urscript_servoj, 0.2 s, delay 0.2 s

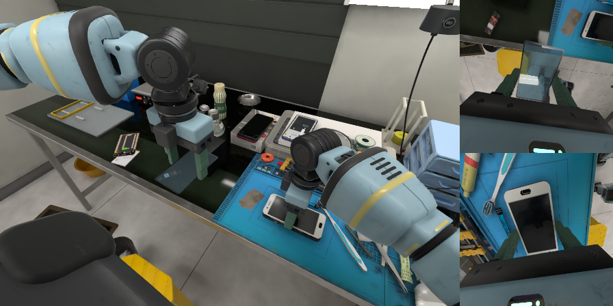R joints 104 -9 -79 55 69 -91 147, 556 84 29, 0 0 -100, -100 -7 0, 73. L joints 148 64 -108 124 104 -89 58, 417 291 197, 0 0 -100, 0 -100 0, 66. Torso joints 358. Base. Camera 201 46 506, 63 41 -66, 55 -84 0
servoj([1.8154, -0.1503, -1.3796, 0.9538, 1.2080, -1.5902, 2.5737]) # right
rq_move(85) # right
servoj([2.5856, 1.1099, -1.8798, 2.1583, 1.8182, -1.5601, 1.0094]) # left
rq_move(101) # left
set_torso([0.358])
set_base([0.000, 0.000, 0.0000])

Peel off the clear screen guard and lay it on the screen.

servoj([1.8176, -0.1519, -1.4063, 0.9422, 1.2240, -1.5672, 2.5717]) # right
rq_move(90) # right
servoj([2.5877, 1.1094, -1.8784, 2.1563, 1.8203, -1.5621, 1.0081]) # left
rq_move(107) # left
set_torso([0.357])
set_base([0.000, 0.000, 0.0001])
